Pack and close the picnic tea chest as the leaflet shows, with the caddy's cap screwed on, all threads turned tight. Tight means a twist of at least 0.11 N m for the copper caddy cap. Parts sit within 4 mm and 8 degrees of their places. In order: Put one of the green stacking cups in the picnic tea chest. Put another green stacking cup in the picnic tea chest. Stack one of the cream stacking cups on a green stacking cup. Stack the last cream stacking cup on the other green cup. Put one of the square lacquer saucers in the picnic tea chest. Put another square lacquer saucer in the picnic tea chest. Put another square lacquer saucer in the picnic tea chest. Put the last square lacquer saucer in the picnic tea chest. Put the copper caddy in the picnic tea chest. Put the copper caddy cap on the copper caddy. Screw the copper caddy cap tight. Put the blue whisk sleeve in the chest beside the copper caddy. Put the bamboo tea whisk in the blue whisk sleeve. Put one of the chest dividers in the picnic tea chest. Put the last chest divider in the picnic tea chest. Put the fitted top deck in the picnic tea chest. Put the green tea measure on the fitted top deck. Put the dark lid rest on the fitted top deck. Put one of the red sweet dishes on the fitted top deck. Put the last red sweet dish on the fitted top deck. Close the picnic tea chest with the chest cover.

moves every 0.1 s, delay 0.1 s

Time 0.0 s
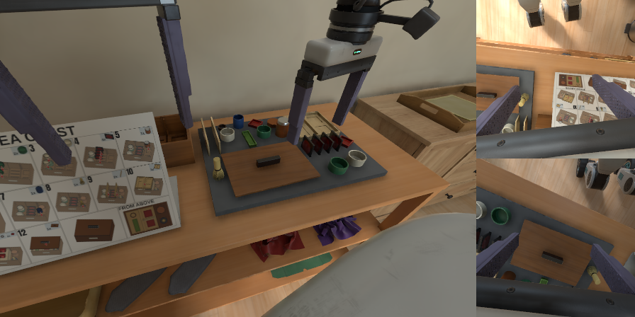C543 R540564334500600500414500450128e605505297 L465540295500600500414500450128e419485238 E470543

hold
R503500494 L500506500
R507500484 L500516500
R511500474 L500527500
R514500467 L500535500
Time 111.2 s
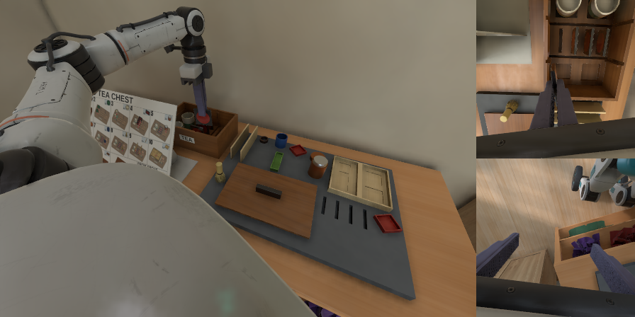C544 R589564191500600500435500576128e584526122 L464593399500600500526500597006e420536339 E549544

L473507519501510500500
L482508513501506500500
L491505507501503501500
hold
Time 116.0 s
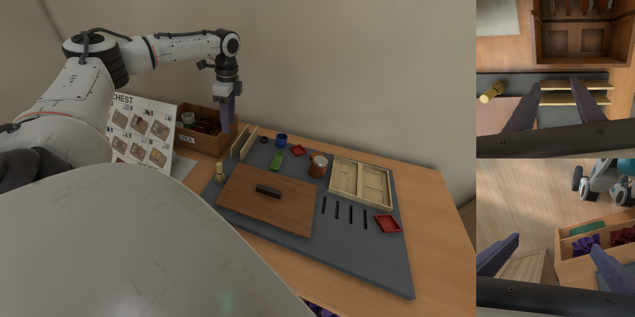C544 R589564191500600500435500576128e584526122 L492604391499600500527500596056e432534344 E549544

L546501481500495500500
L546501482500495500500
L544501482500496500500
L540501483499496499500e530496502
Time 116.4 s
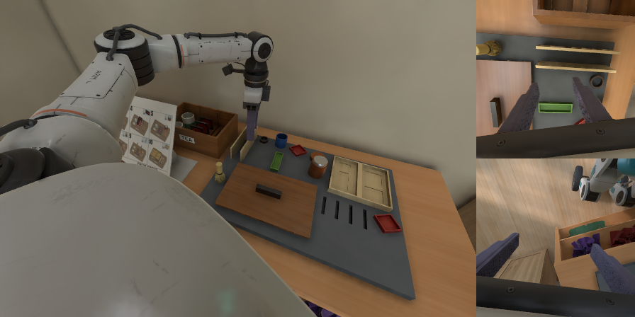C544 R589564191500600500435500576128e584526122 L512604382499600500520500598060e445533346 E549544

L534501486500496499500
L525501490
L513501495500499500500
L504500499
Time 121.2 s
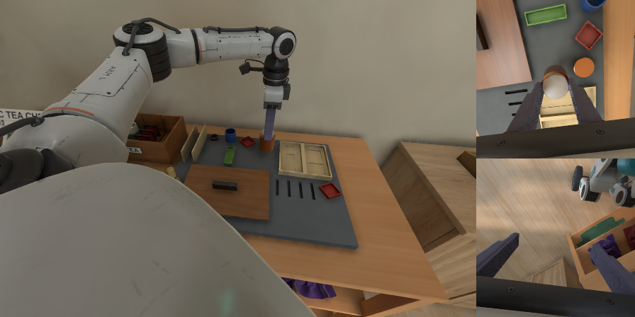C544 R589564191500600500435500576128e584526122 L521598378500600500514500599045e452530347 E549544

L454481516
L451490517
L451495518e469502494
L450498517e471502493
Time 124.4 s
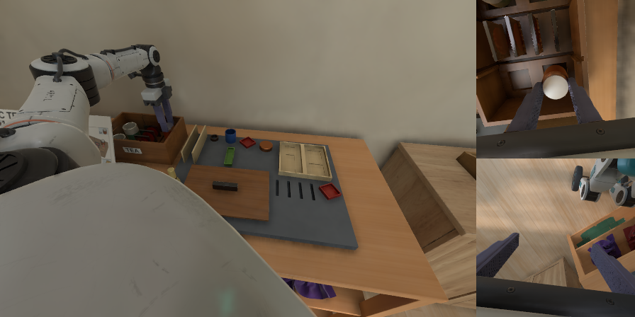C544 R589565191500600500435500576128e584527121 L426618412500600500515500599045e417541338 E549544

L500507500e500501500
L500505500
hold
hold
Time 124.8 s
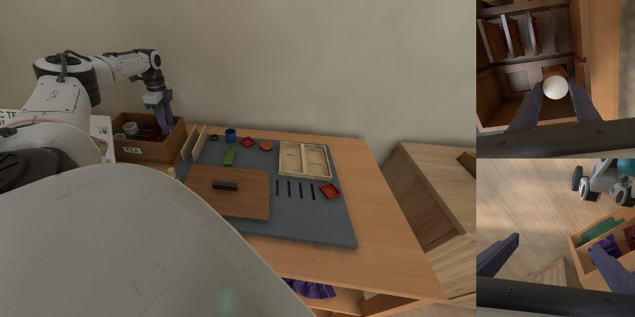C544 R589564191500600500435500576128e584526122 L426620412500600500515500599045e418541338 E549544

hold
L500500500
hold
hold
hold
L500501500500500500510
L500501500500500500506
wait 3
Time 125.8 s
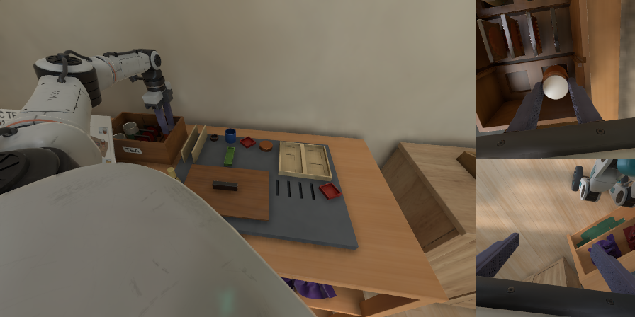C544 R589564191500600500435500576128e584526122 L426620412500600500515500599048e418541338 E549544

L500500500
hold
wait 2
L500489500
L501478500501499500500
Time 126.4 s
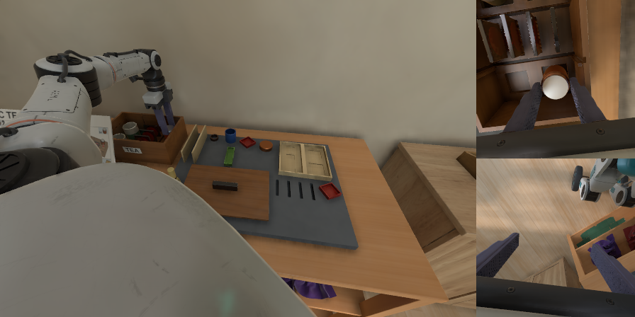C544 R589564191500600500435500576128e584526121 L426620412500600500515500599051e418541338 E549544

L505471499501496500500
L511470498500493500517
L519478497499488500500
L526488496499484500500
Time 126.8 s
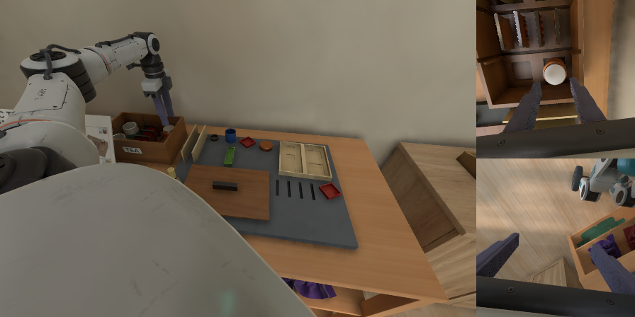C544 R589564191500600500435500576128e584526122 L430607412500600501506499600051e416539337 E549544

L529494495500482500500
L530496495500482500500
L529498496500481499500
L529499496500481499500
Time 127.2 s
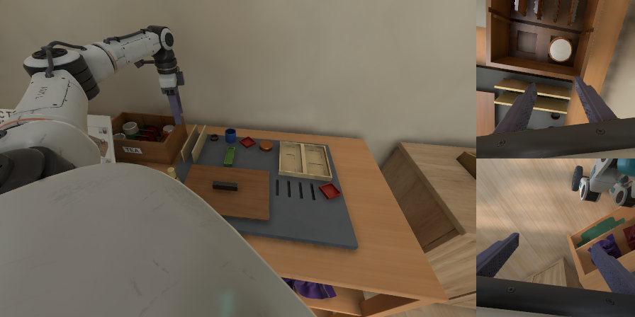C544 R589564191500600500435500576128e584526122 L442604410500600501479499598068e417538338 E549544

L529499495500481500500
L529499495499482500500
L529500495499482499500
L529500495500481499500e511494505
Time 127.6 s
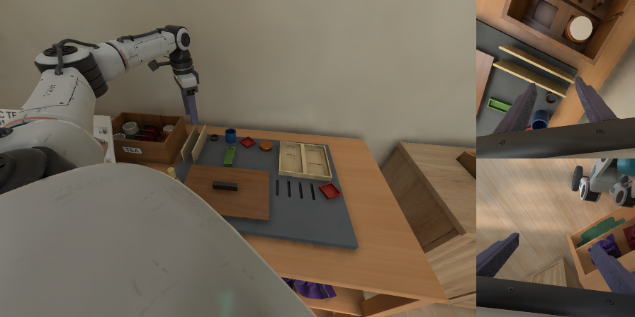C544 R589564191500600500435500576128e584526122 L455604407500600500452500588068e421538340 E549544

L529500496500481500500e512495505
L529499496500481500500e513498505
L529501495500482500500e513499505
L529500495500482500500e515496505
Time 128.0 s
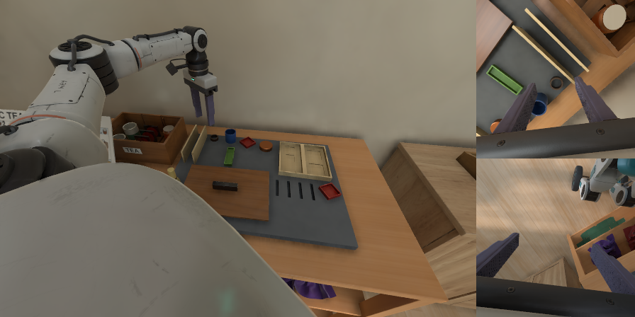C544 R589565191500600500435500576128e584527122 L468604405500600500429500571068e426537342 E549544

L529500495500481500500e516496505
L529500496500481499500
L529500496500482499500
L529500496500482500500
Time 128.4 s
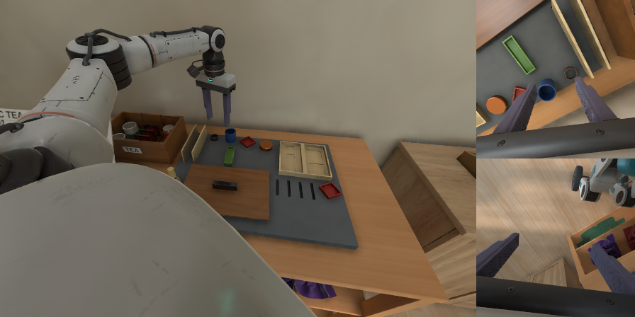C544 R589564191500600500435500576128e584526122 L481604403500600500412500548068e433535344 E549544

L529500495500481500500
L529500495500481500500
L528500496500481499500
L529500496500482499500
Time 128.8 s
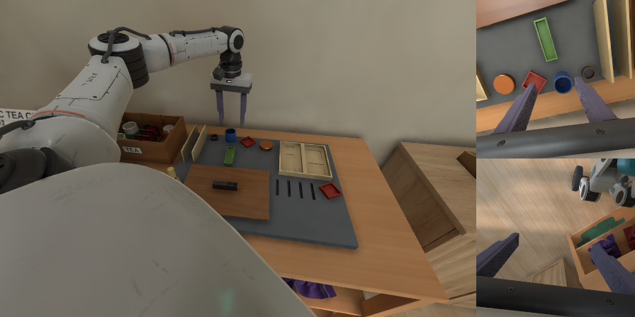C544 R589564191500600500435500576128e584526122 L494604401499600500402499521068e442534346 E549544

L529501495500482500500
L529502495500481500500
L528504496500481500500
L529507496500482500500
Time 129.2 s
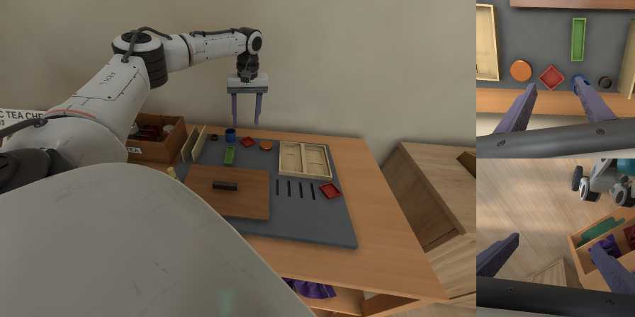C544 R589564191500600500435500576128e584526122 L506604399500600500400500492068e451534347 E549544

L529510495500482500500
L529513495500482500500e525502497
L528518496500482499500
L525523497501484499500
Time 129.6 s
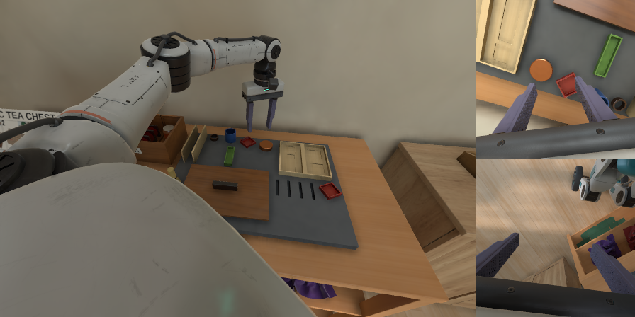C544 R589564191500600500435500576128e584526122 L519610397499600500406499465068e463536347 E549544

L518525497501489500500
L510521499500494500500
L504512500
L501504500
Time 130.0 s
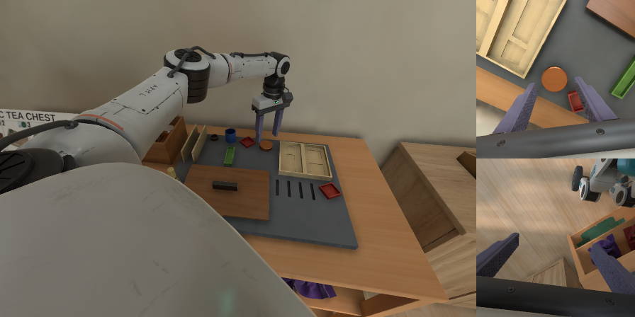C544 R589564191500600500435500576128e584526122 L526620396499600500413499451068e472541345 E549544

hold
hold
L500511501
L500522501501499500500
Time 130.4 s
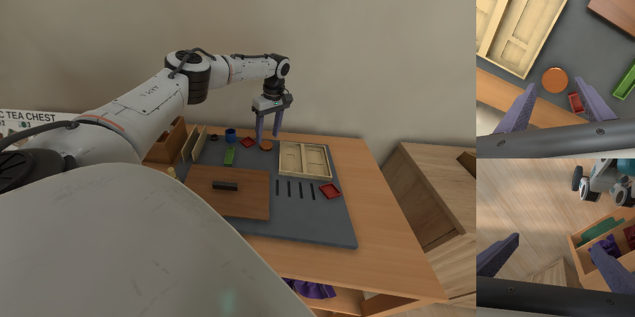C544 R589564191500600500435500576128e584526122 L526620396500600500413500452068e472541345 E549544

L500524501
L500519500500500499500
L500510500
L500503500
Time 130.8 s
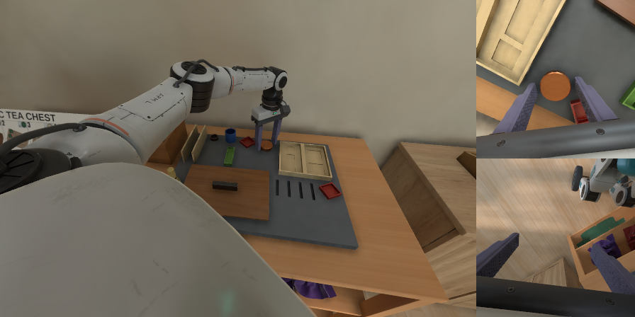C544 R589564191500600500435500576128e584526122 L526630396500600500413500451068e473546345 E549544

hold
L500500500500500500460
L500500500500500500460
L500500500500500500460
hold
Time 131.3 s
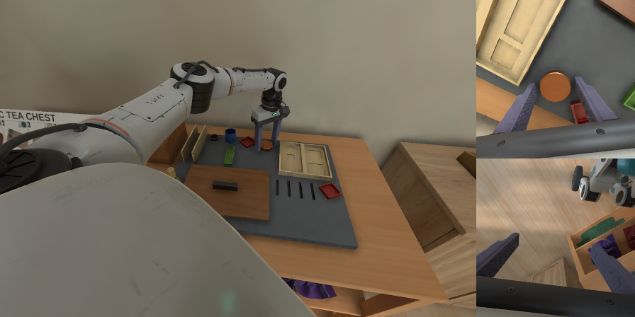C544 R589564191500600500435500576128e584526122 L526630396500600500413500451068e473547345 E549544

L500500500500500500460
L500500500500500500490
L500500500500500500490
L500500500500500500490
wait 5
L500489500
L499478500
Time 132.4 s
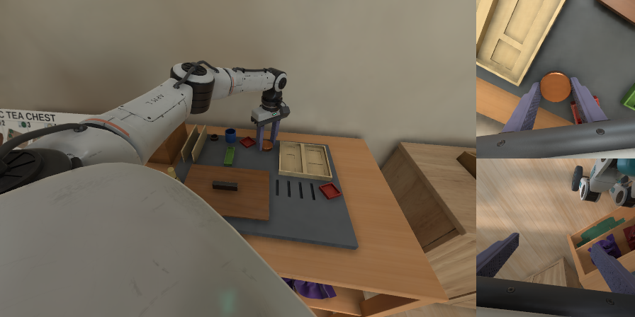C544 R589564191500600500435500576128e584526122 L526630396500600500413500451053e473547345 E549544

L495466501500498500500
L489460502500495500500e486476503
L479460503500490500500
L468464504499485500500
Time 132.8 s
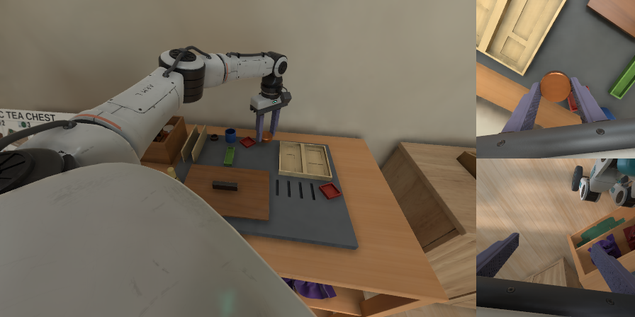C544 R589564191500600500435500576128e584526121 L524616397500600501415501448053e469539346 E549544

L462473505499482500500
L462482505499481500500
L462489505500481501500
L461494506500481501500
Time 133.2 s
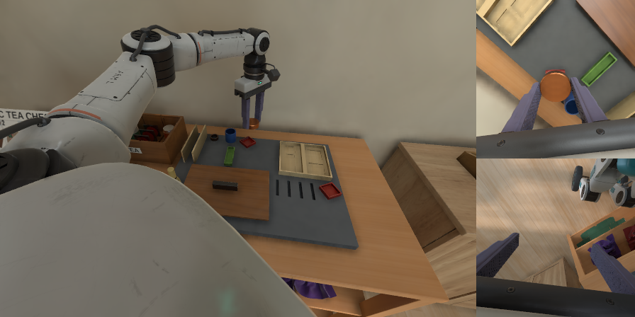C544 R589564191500600500435500576128e584526122 L509604399501600500431501428053e454533347 E549544

L461498506499481500500
L461499506499481500500
L462500506500482500500
L462500506500482500500
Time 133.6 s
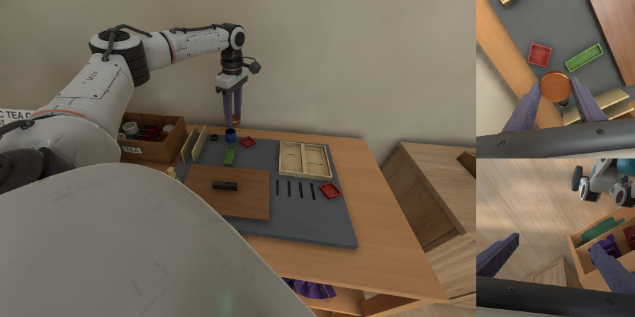C544 R589564191500600500435500576128e584526121 L491602402500600500455500411053e441533346 E549544

L461500506500481501500e478498494
L461500506500481501500
L462500506500482500500
L461501506500482500500
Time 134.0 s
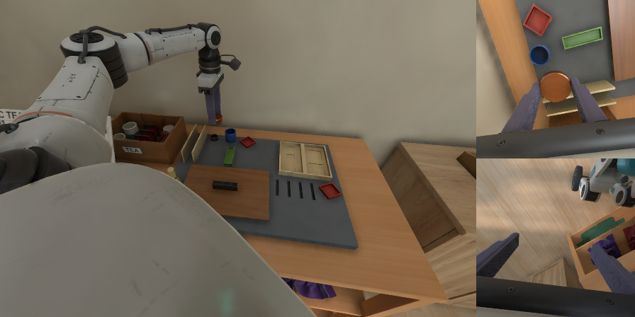C544 R589564191500600500435500576128e584526122 L474602404500600500482500402053e431534343 E549544

L461500506500481500500
L461500506500481501500
L462500506500481501500
L462500506500481500500
